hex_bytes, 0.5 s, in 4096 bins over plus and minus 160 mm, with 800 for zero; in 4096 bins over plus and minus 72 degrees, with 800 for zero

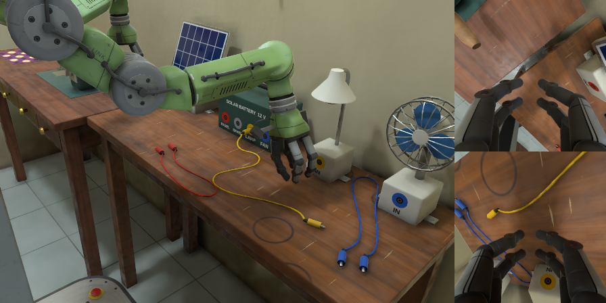R 170 464 766, 25 94 -23, -45 32 83, 17, tips 19 -17 146, 18 16 147, -18 16 146, -18 -16 146. L -327 387 1285, 3 100 5, 100 -3 4, 24, tips 18 20 147, 18 -20 147, -18 -20 147, -18 20 146. Base. Camera 522, 1 47 88, 100 -2 0

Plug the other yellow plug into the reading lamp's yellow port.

9E44D881668D7DEBF3CF68008008008008008008008008008008008007F78017FA800800800CF1800800800800800800800800800800800800800800800
